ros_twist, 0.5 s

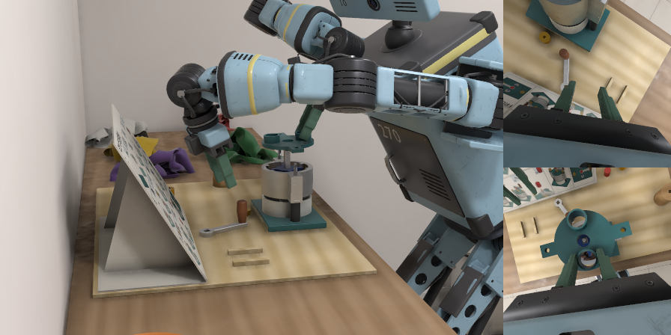R 380 27 204, 42 -8 -90, -19 -98 0, 35. L 595 123 144, -35 -3 -94, -11 99 1, 43. Base. Camera 1023 1486 536, -33 -91 -25, -94 34 -1

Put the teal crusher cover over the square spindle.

right_twist: {linear: {x: 0.001, y: -0.001, z: -0.050}, angular: {x: -0.03, y: -0.07, z: -0.03}}
right_gripper: {position: 0.000}
left_twist: {linear: {x: 0.000, y: 0.000, z: 0.000}, angular: {x: 0.00, y: 0.00, z: 0.00}}
left_gripper: {position: 0.043}
cmd_vel: {linear: {x: 0.000, y: 0.000}, angular: {z: 0.000}}
